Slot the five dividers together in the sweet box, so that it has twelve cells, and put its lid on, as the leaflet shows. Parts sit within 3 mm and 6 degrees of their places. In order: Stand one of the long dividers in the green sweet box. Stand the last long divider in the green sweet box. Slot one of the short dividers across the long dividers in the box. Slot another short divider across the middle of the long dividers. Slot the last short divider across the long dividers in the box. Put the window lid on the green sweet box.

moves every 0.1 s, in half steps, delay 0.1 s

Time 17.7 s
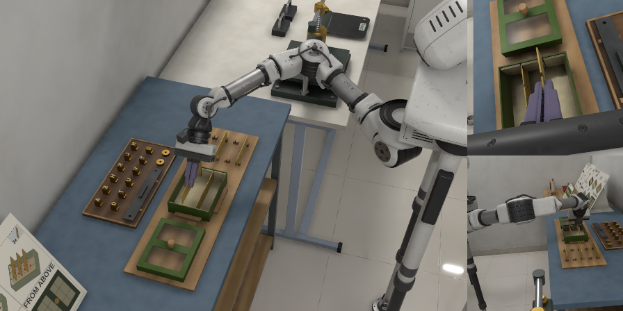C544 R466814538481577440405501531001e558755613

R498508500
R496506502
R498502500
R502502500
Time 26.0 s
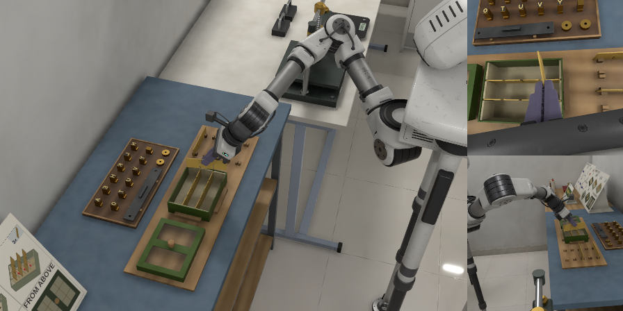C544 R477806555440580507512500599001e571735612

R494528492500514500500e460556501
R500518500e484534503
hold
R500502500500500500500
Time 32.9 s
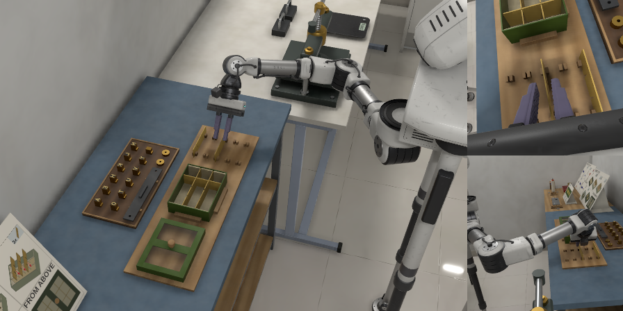C544 R488816591481578440405500531020e589784631

R500518498
R500526498
R500530500
R500526500
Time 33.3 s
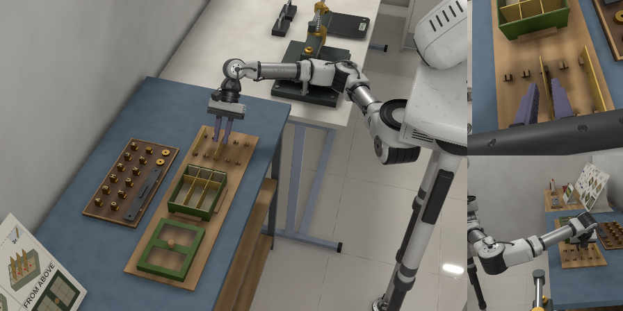C544 R488820591481578440405500531020e589785631

R500520500
hold
R500504500
hold
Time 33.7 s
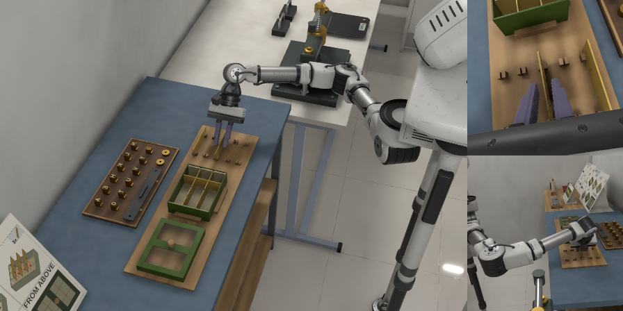C544 R488824591481578440405500531020e590787631

R500500500500500500480
hold
R500500500
hold
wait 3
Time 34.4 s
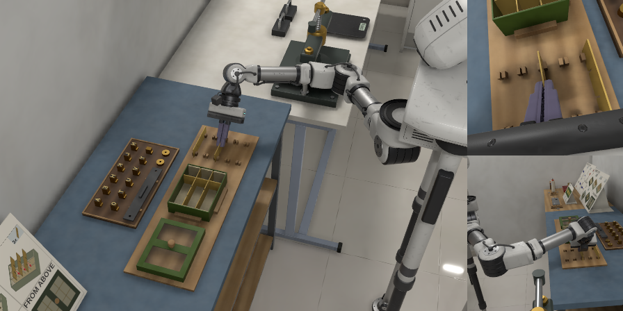C544 R488824591481578440405500531001e590787631

hold
R500480500
R500454498
R496422492500506500500
R491406480498518500500
R481430453498540500500
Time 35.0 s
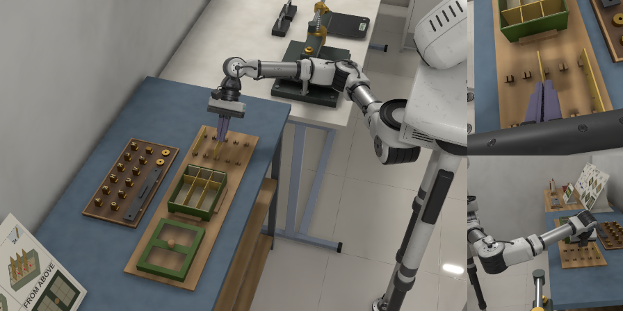C544 R488815590480578440405500532001e589783631

R474466431500560500500
R471492419500572500500
R470498421500576500500
R472500423498572502500
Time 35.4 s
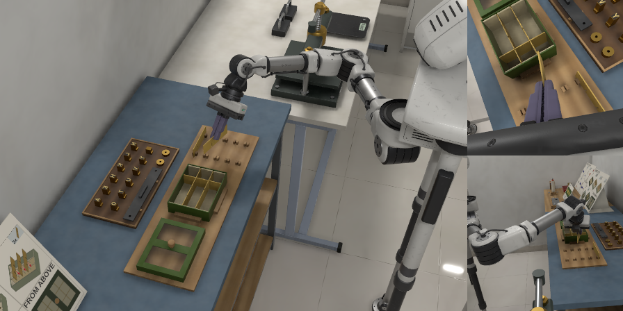C544 R483806578460578452423500564001e593773632

R474502427498568502500e471400475
R476502429500564502500e449426470
R478502431500564500500e425472470
R478500431500566500500e403498463
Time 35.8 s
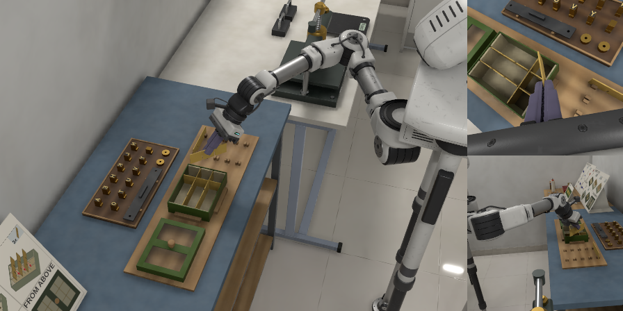C544 R478806565443578472456500590001e587755628

R476500429498572502500e388486444
R478500431500570502500e382472426
R482504437500564502500
R487514454500548502500
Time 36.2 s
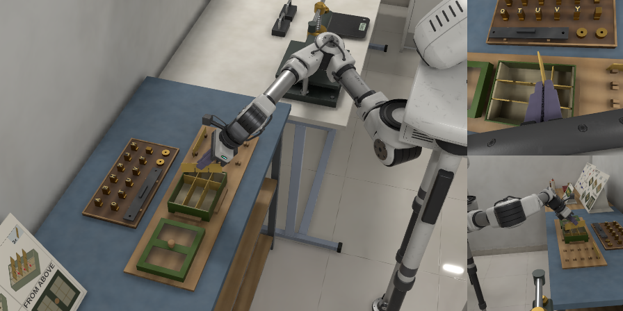C544 R473806550437577505507500600001e566752618

R493526474500530500500
R498528490
R498516498500504500500
R500506500
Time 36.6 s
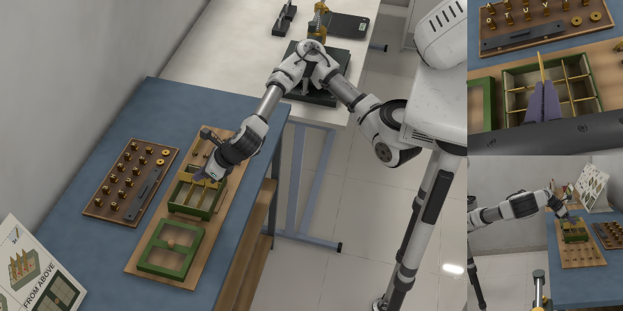C544 R471810543439577519530500595001e553752608

hold
hold
R500500500
R498504500
R496508498500500498500
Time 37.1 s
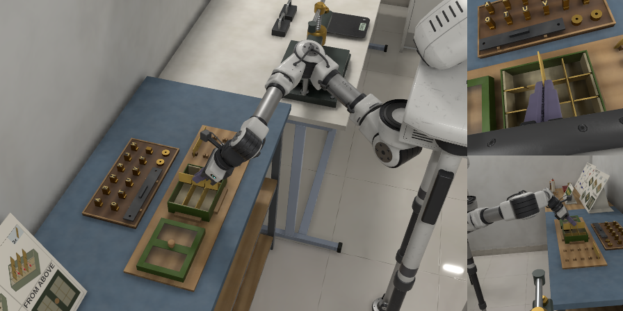C544 R471811543439577520531500595001e553752608

R496510498
R500510500
R502510500
R500512500
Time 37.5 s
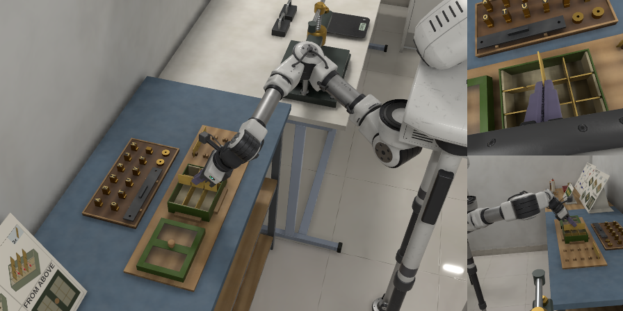C544 R471813543440577520531500595001e552753608

R498512500
R500510500
R500510500
R500510500
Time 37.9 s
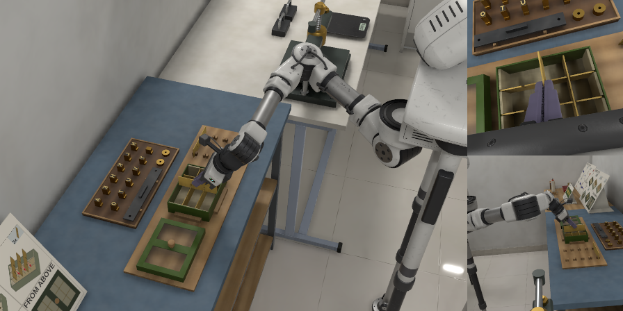C544 R471815543440577520531500595001e552754608

R500512500
R500510500
R500510500
R500510500
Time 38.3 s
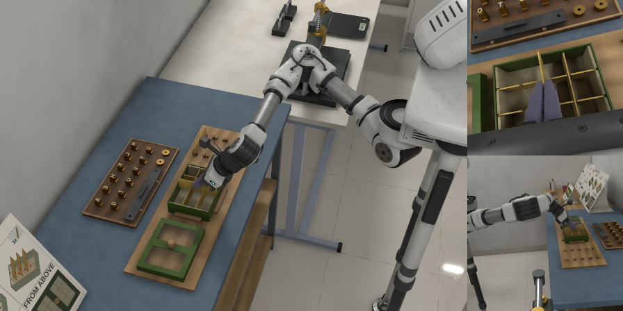C544 R471817543440577520531500595001e552755608

R500512500
R500512500
R500512500
R500510500
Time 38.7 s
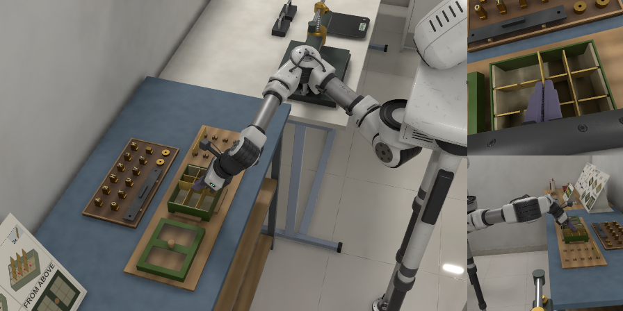C544 R471820543440577520531500595001e551757608

R500510500
R500510500
R500510500
R500510500
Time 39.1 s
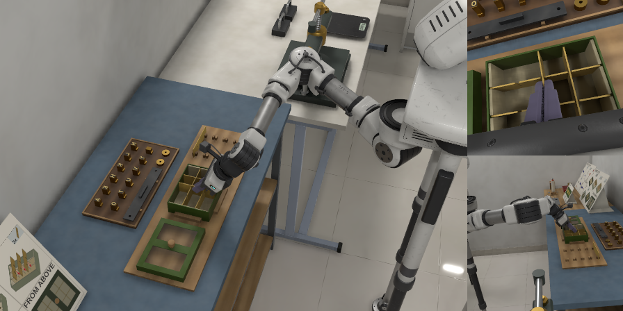C544 R471822543440577520531500595001e551758608

hold
R500504500
hold
hold
R500500500
hold
hold
hold
R500500500500500500519
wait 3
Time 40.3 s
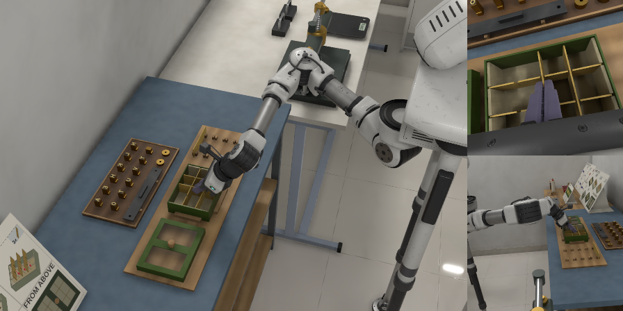C544 R471822543440577520531500595001e551758608

hold
hold
R500496500
R500486500
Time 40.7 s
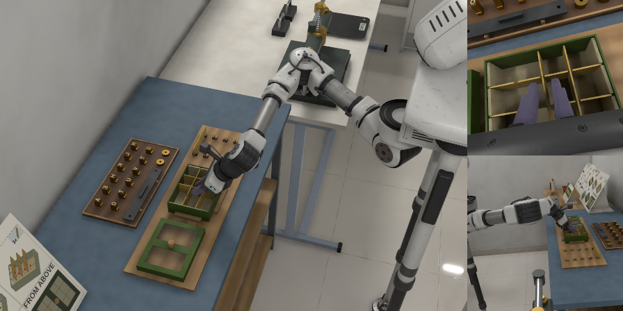C544 R471822543440577520531500595020e551758608

R500468502
R500446506500494500500
R499438518500484500500
R497456542500464500500
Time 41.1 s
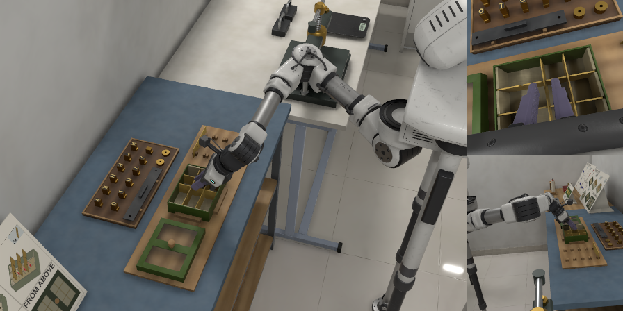C544 R471815543439577518528500596020e552755608

R494478566500444500500
R494494578500434500500
R496498578498432502500
R498500574498434502500
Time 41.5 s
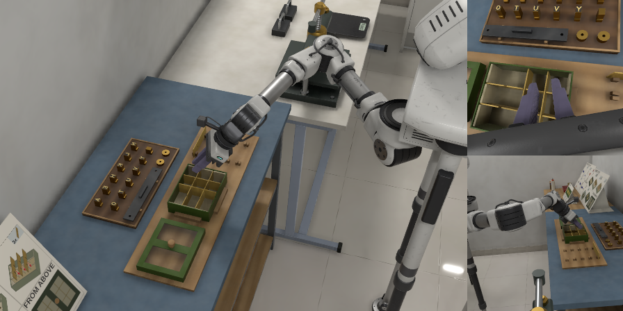C544 R470810554437578498497499600020e569756621

R498500572500436502500
R498498574500436502500
R498500576500434500500
R502500578500432500500
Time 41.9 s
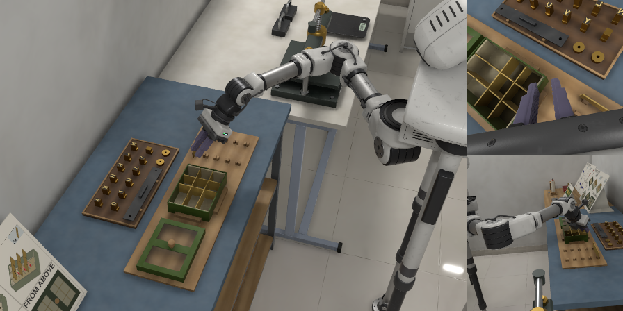C544 R470810571445577467449500586020e583765629

R504500578500432502500
R504500576500434502500
R504502572500436502500
R502512562500444500500
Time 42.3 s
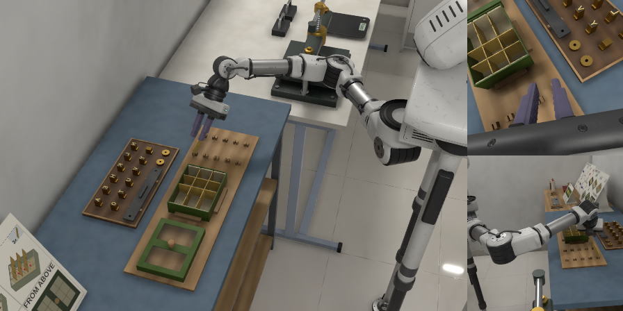C544 R471810587465576446416500554020e581779629

R502522552500456500500
R501530530502474500500
R502530512
R500522502
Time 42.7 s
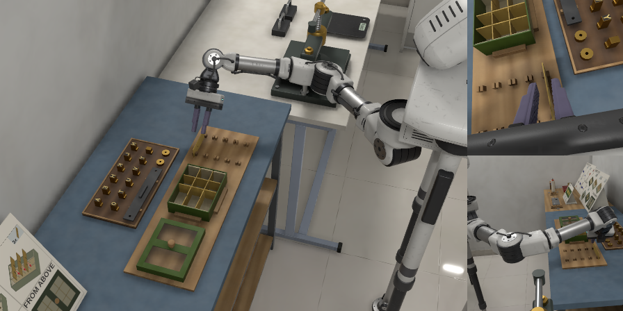C544 R471815596480576438405500531020e573782625

R500510500
hold
hold
hold
R500508500
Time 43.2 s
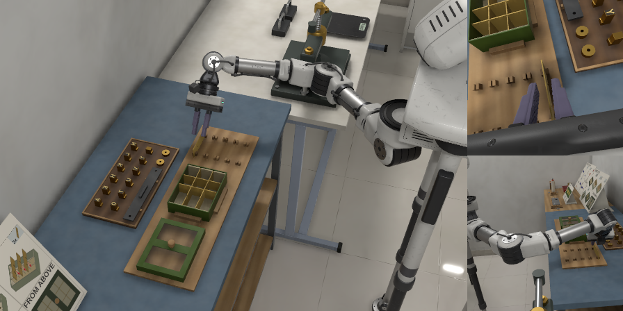C544 R471817596480576439405500531020e573783625

R500516500
R500526500
R500528502
R500526500
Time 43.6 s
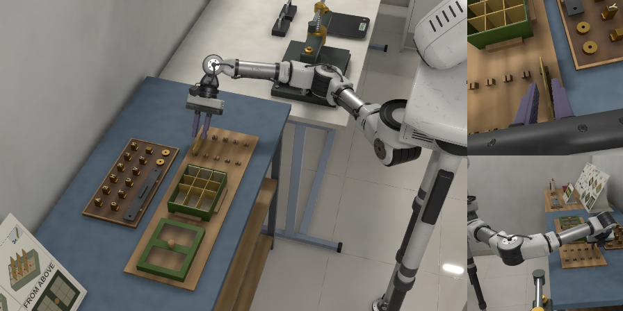C544 R471820596480576439405500531020e573785625

R500518500
R500510500
hold
hold
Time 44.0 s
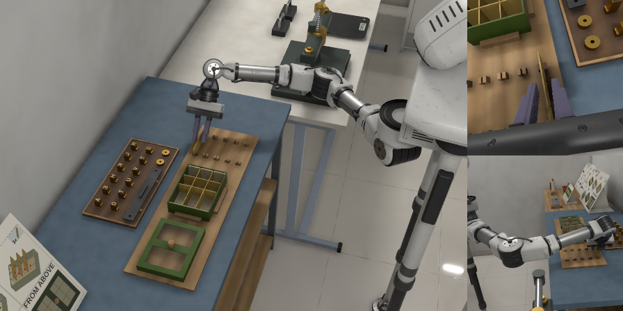C544 R471824596480576439405500531020e573787625

R500500500500498500480
hold
R500500500500500500500
hold
hold
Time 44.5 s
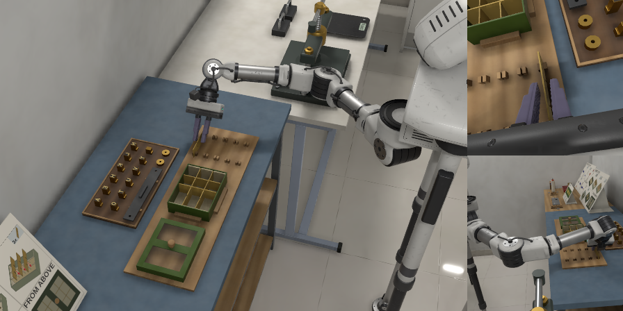C544 R471824596481576438405500530009e573787625

hold
hold
hold
R500478500
R500454498
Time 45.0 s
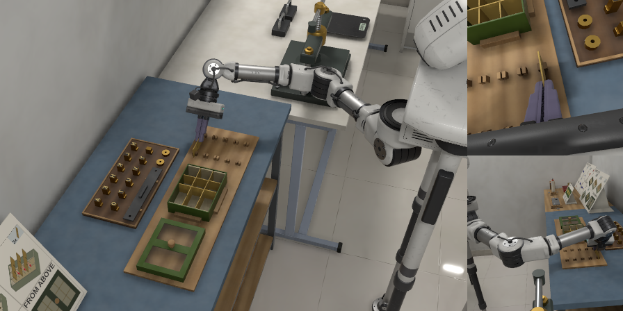C544 R471824596480576439405500530001e573787625

R498422488500508500500
R497410472500518500500
R494432442502540500500
R493466414500560500500
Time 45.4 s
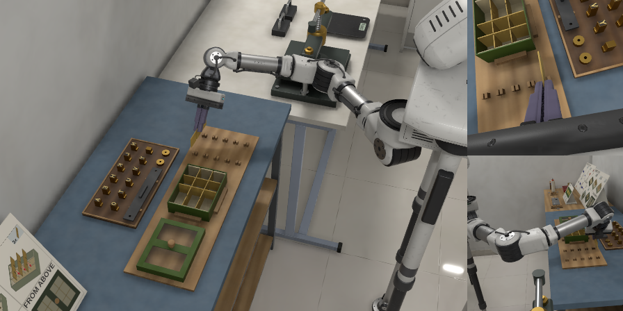C544 R471808593475577441408500538001e574780626

R493492396500572500500
R493498396498574502500
R495500402498570502500e510398492
R497502412498564500500e491378476
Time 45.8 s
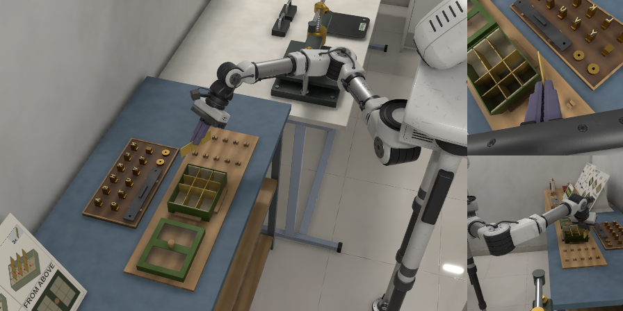C544 R469806575453577457432499573001e582771629

R499502416500560500500e467396463
R499502418500560500500e445450462
R499502418498562500500e425496464
R497500414498566500500e400512449
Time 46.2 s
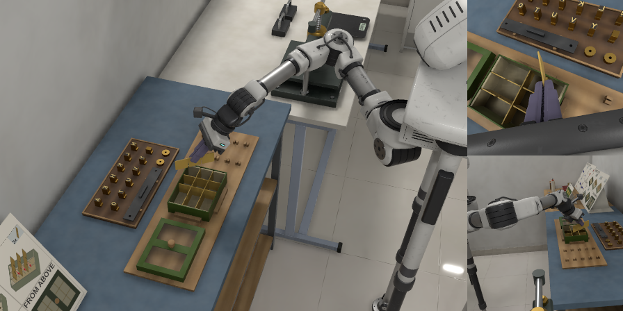C544 R468806558439577481469499595001e576752623

R499500408500570502500
R501504414500566502500
R502510428500556502500
R501520456500536500500
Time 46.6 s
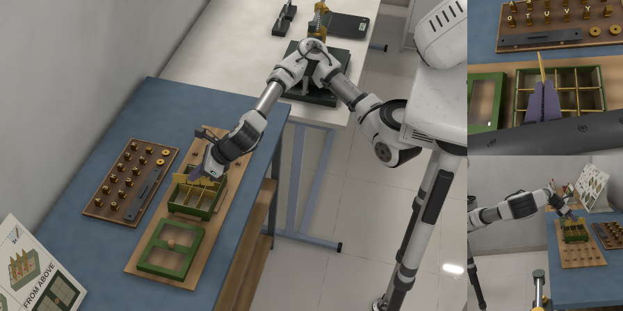C544 R468807538436576512519500598001e555751610

R501528478500518500500
R500522494
R500510498500502500500
hold
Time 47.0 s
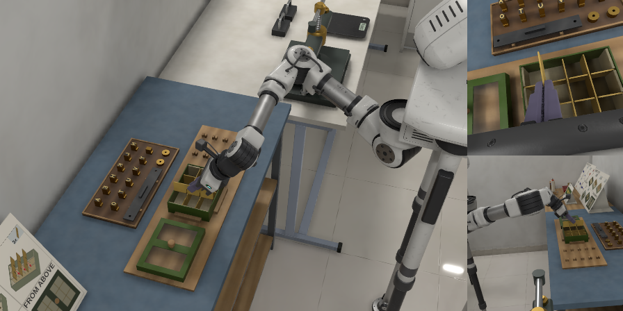C544 R468811534438576520531500595001e546752601

hold
hold
R500502500
R498506500
R498510500
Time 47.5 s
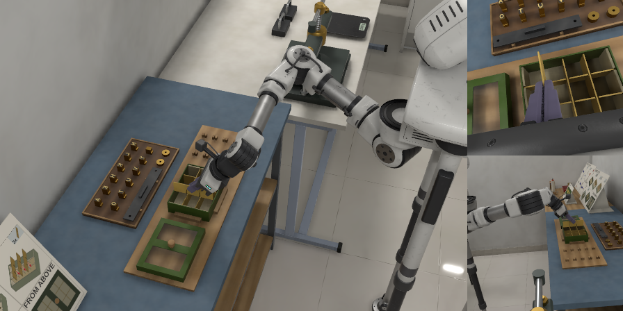C544 R468811534438576520531500595001e546752601

R498512500
R500512500
R500512500
R500516500
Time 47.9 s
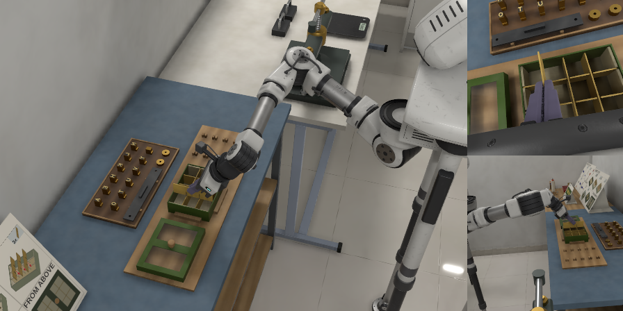C544 R468813534438576520531500595001e546753601

R500512500
R500510500
R500512500
R500512500
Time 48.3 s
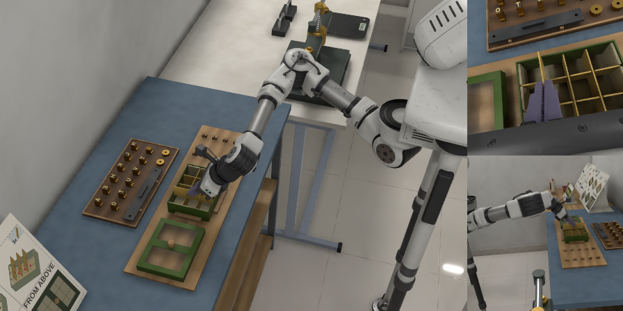C544 R468816534438576520531500595001e545754601

R500512500
R500512500
R500512500
R500512500
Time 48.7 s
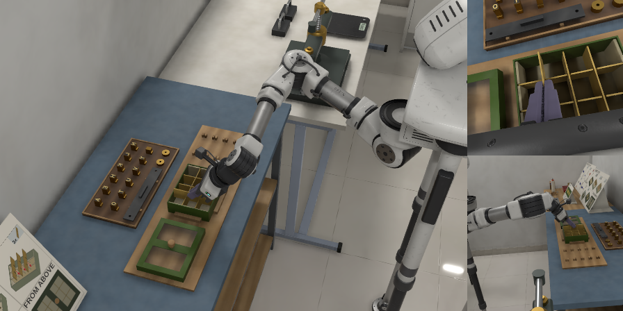C544 R468818534438576520531500595001e545756601

R500512500
R502512500
R502512500
R500512500
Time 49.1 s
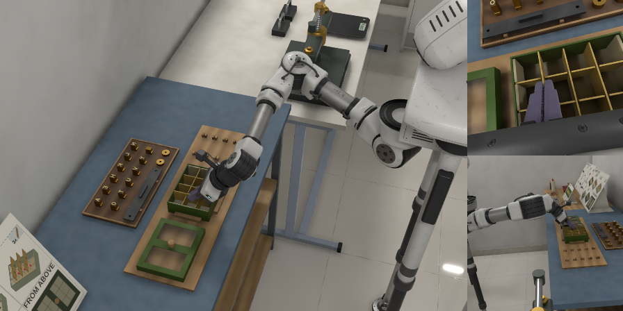C544 R468821534438576520531500595001e544757601

R500510500
R500508500
hold
hold
R500500500
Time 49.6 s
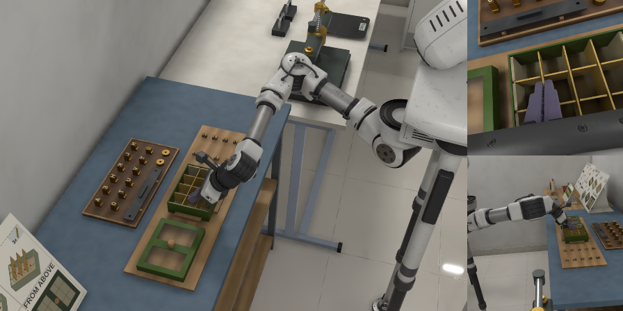C544 R468822534438576520531500595001e544758601

hold
hold
hold
R500500500500500500519
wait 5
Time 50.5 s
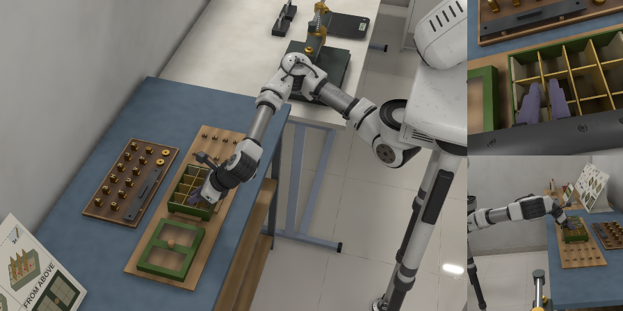C544 R468822534438576520531500595020e544758601

R500496500
R500486500
R500468498
R498446496
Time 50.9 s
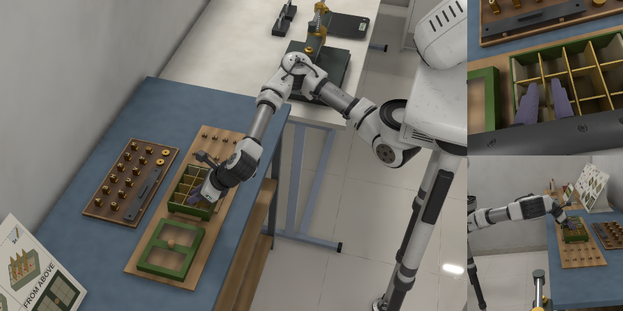C544 R468821534438576520531500595020e544758601

R493440480502500500530
R482452445
R471472409
R465488391
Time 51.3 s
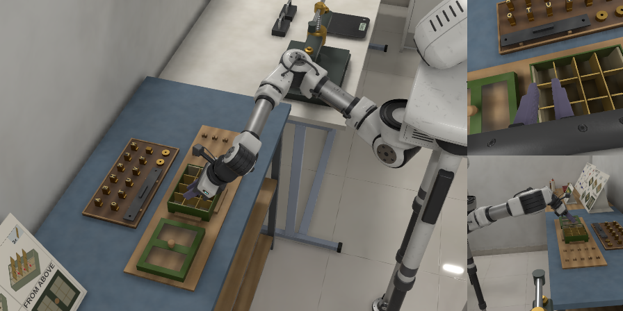C544 R466810527438576521531499595020e543753597

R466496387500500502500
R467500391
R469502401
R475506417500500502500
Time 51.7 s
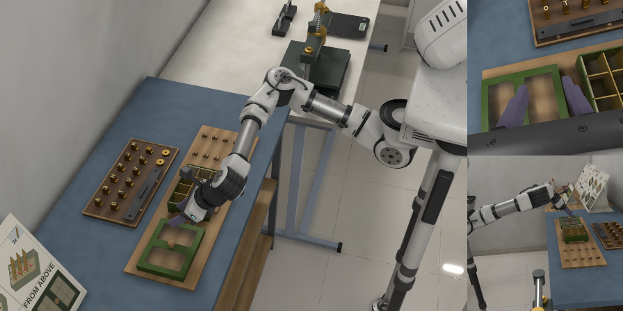C544 R458809504438576521531499595050e531754577

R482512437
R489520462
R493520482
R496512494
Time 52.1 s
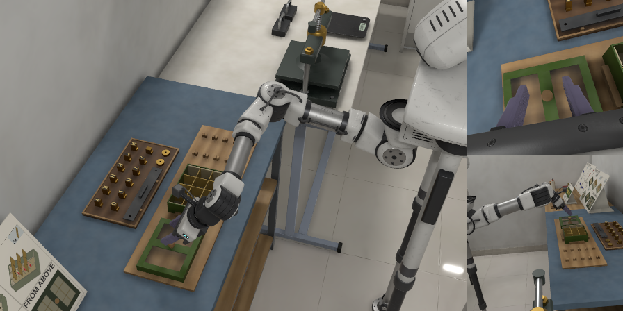C544 R455812493437575521531499595050e526757564

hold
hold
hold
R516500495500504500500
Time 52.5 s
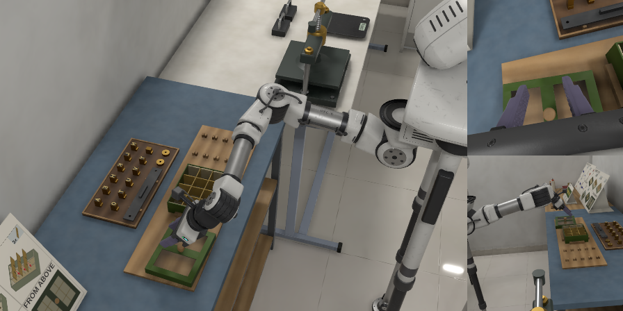C544 R455813493437575521531499595050e525758564

R530500487498506498500
R537500481498508498500
R530500485
R520500491500504500500
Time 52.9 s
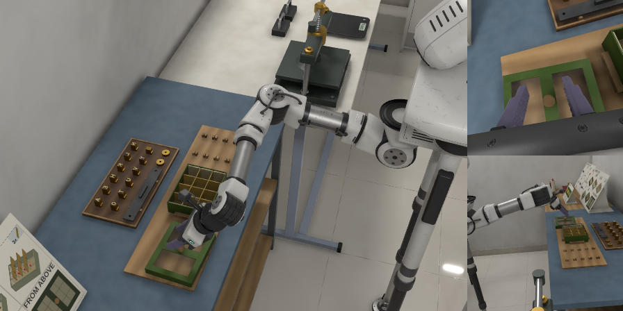C544 R460813490439576523535500594050e525758562

hold
hold
hold
R500510500
R500522500500500498500
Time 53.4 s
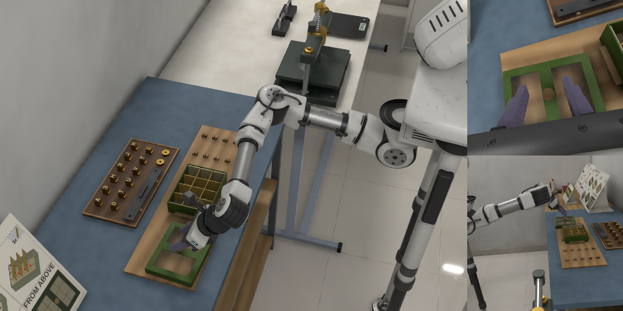C544 R462813489439576523536500593050e525757561

R500532500
R498534500
R500532498
R500524498
